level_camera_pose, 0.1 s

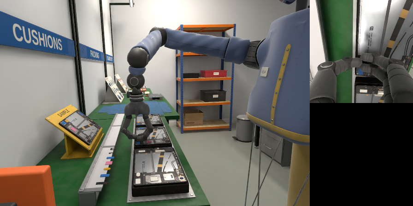R -85 321 843, -1 100 0, 100 1 8, 0, tips 0 -10 158, 15 7 159, -15 6 160. Base. Camera 1163, -1 18 98, 100 3 0
R479580461499600500600501508000t500500500i500500500m500500500 B500500500

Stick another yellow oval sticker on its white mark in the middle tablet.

R479582461
